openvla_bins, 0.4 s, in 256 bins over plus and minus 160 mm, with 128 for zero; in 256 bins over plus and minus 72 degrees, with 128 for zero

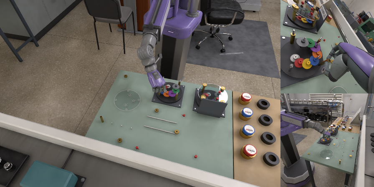R 105 -15 1017, 4 63 77, 54 64 -55, 0, tips 18 36 104, 20 58 104, 7 33 70, -7 29 64, -17 31 56. Base. Camera 852, -4 -63 -77

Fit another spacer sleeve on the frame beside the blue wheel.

128 136 137 128 128 128 0 128 128 128 128 128 128 128 128 128 128 128 128 128 128 128 128 128 128
